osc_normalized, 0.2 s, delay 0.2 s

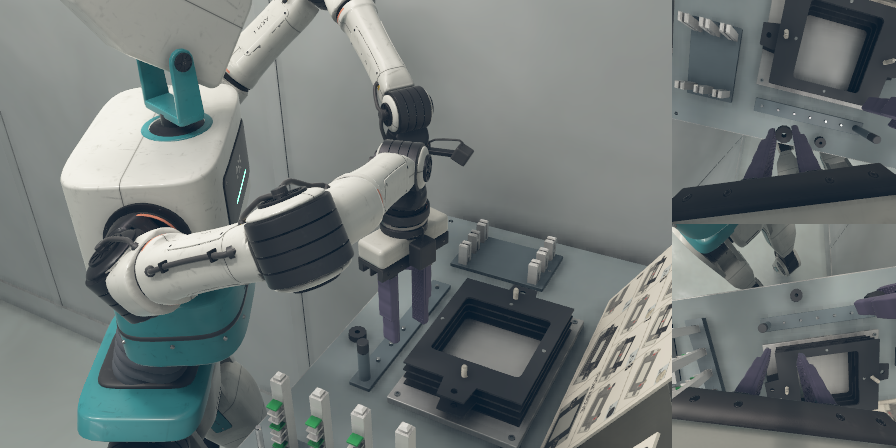R 383 -127 99, 0 0 -100, 73 68 0, 48. L 396 46 98, -1 0 -100, -15 -99 0, 29. Base. Camera 348 -1000 828, -5 84 -53, 100 2 -6

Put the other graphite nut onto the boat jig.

[-0.134, 0.173, -0.068, 0.003, -0.004, -0.580, 0.24, 0.202, -0.078, 0.002, -0.005, -0.001, 0.578, 0.73, 0.000, 0.000, 0.000]
